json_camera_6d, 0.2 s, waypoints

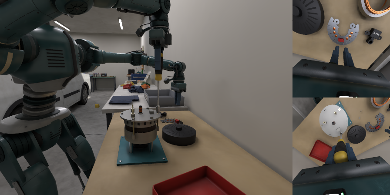R 48 -118 547, 1 98 19, 29 -18 94, 29. L 187 31 858, -1 98 19, -23 -19 95, 15. Base. Camera 327, 0 -98 -19
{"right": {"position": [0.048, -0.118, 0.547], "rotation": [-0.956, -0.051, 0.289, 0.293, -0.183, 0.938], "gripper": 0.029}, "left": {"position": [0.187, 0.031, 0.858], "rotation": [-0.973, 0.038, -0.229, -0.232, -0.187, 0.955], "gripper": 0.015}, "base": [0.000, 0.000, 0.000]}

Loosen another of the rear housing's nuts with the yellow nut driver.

{"right": {"position": [0.049, -0.113, 0.548], "rotation": [-0.975, 0.043, -0.220, -0.224, -0.195, 0.955], "gripper": 0.000}, "left": {"position": [0.187, 0.032, 0.858], "rotation": [-0.973, 0.037, -0.229, -0.231, -0.187, 0.955], "gripper": 0.015}, "base": [0.000, 0.000, 0.000]}
